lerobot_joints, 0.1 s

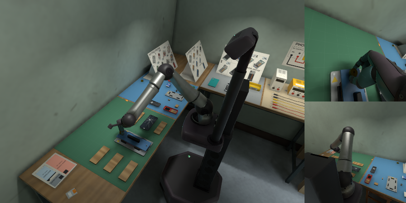R joints -17 50 42 89 -75 75 126, 515 290 48, 1 -1 -100, 76 -65 1, 11, tips 15 29 124, 15 65 126, 7 45 62, -10 43 56, -22 42 51. Torso joints 611. Base. Camera 15 1042 1012, 29 -73 -62, -91 -40 5
{"j1.pos": -16.7, "j2.pos": 50.2, "j3.pos": 42.2, "j4.pos": 88.7, "j5.pos": -74.7, "j6.pos": 74.8, "j7.pos": 126.4, "grip.pos": 11, "thumb_x.pos": 14.5, "thumb_y.pos": 29.1, "thumb_z.pos": 124.3, "index_x.pos": 14.9, "index_y.pos": 64.7, "index_z.pos": 125.8, "middle_x.pos": 6.7, "middle_y.pos": 45.1, "middle_z.pos": 62.1, "ring_x.pos": -10.4, "ring_y.pos": 42.6, "ring_z.pos": 55.8, "little_x.pos": -22.1, "little_y.pos": 42.1, "little_z.pos": 50.9, "t1.pos": 611.2, "forward.pos": 0.0, "left.pos": 0.0, "turn_left.pos": 0.0}

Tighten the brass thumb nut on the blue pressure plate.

{"j1.pos": -16.2, "j2.pos": 49.8, "j3.pos": 42.4, "j4.pos": 89.3, "j5.pos": -75.3, "j6.pos": 73.8, "j7.pos": 125.2, "grip.pos": 15, "thumb_x.pos": 14.5, "thumb_y.pos": 25.5, "thumb_z.pos": 124.3, "index_x.pos": 14.9, "index_y.pos": 67.2, "index_z.pos": 125.8, "middle_x.pos": 6.6, "middle_y.pos": 45.2, "middle_z.pos": 62.1, "ring_x.pos": -10.6, "ring_y.pos": 42.9, "ring_z.pos": 55.5, "little_x.pos": -21.4, "little_y.pos": 41.2, "little_z.pos": 51.5, "t1.pos": 611.3, "forward.pos": -0.1, "left.pos": 0.1, "turn_left.pos": 0.0}
